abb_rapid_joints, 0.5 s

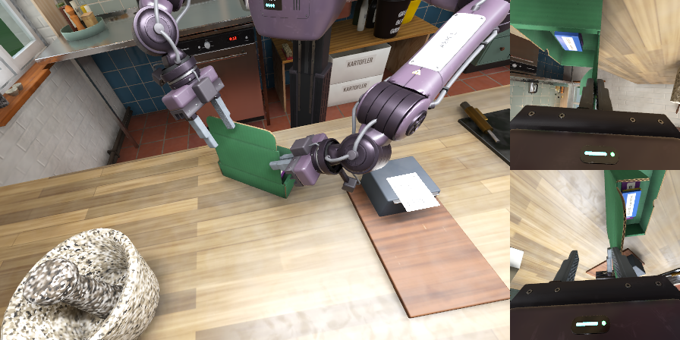R joints 111 1 -113 57 -60 41 68, 603 78 241, 1 38 -93, -100 1 0, 54. L joints 84 55 -99 78 -46 51 37, 558 184 143, -1 -84 -54, 100 -1 0, 4. Torso joints 813. Base. Camera 874 376 566, -50 -41 -76, -51 85 -13
T_ROB_R: MoveAbsJ [111.2,1.2,-112.8,56.8,-59.6,40.5,67.6], vmax, fine, tool0;
T_ROB_R: g_MoveTo 54.4;
T_ROB_L: MoveAbsJ [84.4,55.2,-99.0,77.5,-45.6,51.0,36.5], vmax, fine, tool0;
T_ROB_L: g_MoveTo 4.5;
Set_torso [813.2];
Set_base [0.0,0.0,0.0];

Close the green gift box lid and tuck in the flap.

T_ROB_R: MoveAbsJ [111.4,7.2,-109.8,69.6,-58.3,35.2,71.5], vmax, fine, tool0;
T_ROB_L: MoveAbsJ [84.4,55.0,-99.1,77.3,-45.7,50.9,36.5], vmax, fine, tool0;
T_ROB_L: g_MoveTo 0.0;
